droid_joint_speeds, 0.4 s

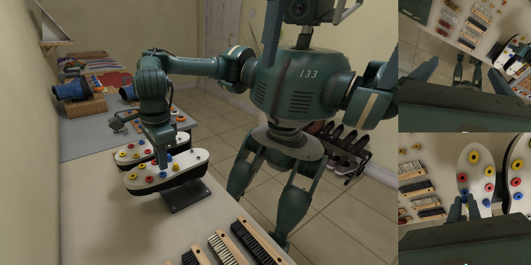R joints 99 31 -92 88 -82 93 72, 504 -134 197, 0 1 -100, -26 -96 -1, 15. L joints 148 15 -130 59 -34 105 -148, 470 151 481, 0 0 -100, 0 -100 0, 110. Torso joints 368. Base. Camera 728 203 527, -63 -58 -52, -68 74 1

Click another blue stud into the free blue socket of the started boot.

[-0.03, 0.00, -0.01, 0.01, -0.03, -0.03, 0.00, 1.00, 0.00, 0.00, 0.00, 0.00, 0.00, 0.00, 0.00, 0.00, 0.000, 0.000, 0.000, 0.000]
